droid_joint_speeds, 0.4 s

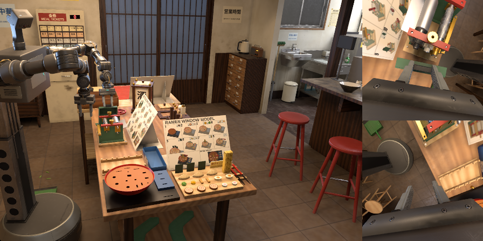R joints 107 17 -110 121 -68 7 102, 430 -120 282, -1 1 -100, 100 0 -1, 49. L joints 98 53 -121 112 -44 3 -100, 488 281 202, 10 -37 -93, -92 -39 5, 43. Torso joints 862. Base. Camera 885 -1792 941, 7 92 -38, 100 -5 4

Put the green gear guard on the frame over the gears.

[0.00, 0.00, 0.00, 0.00, 0.00, 0.00, 0.00, 0.55, -0.09, -0.18, 0.07, -0.02, 0.10, -0.09, -0.10, 0.69, 0.000, 0.000, 0.000, 0.000]
